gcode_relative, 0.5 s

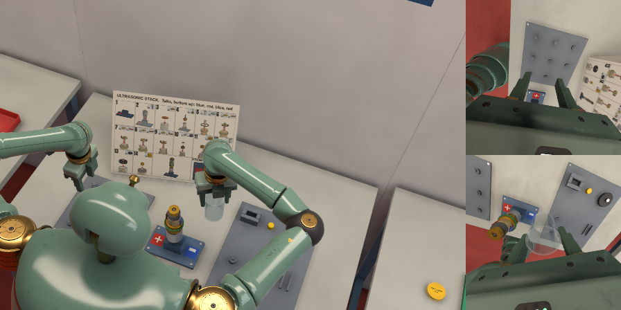R 456 -109 265, -1 -1 -100, 51 -86 0, 59. L 403 279 223, 0 0 -100, 100 -2 0, 50. Base. Camera -391 -360 1641, 59 15 -79, 33 -94 7

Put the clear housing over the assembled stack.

T1 G91 G1 X-38.6 Y79.2 Z60.5 A0.3 B-0.3 C40.8 S54.5
